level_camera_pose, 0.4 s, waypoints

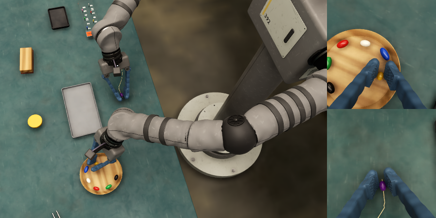R -31 1185 551, 22 84 -49, -91 0 -42, 10. L -114 1182 290, -38 88 -27, -58 0 81, 10. Camera 1203, 9 92 39, 99 -10 0
R492796388522584451409500458010 L472795322462588473442500581010

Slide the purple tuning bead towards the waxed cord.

R491796390522585451409500458007 L472795322462588473442500581008
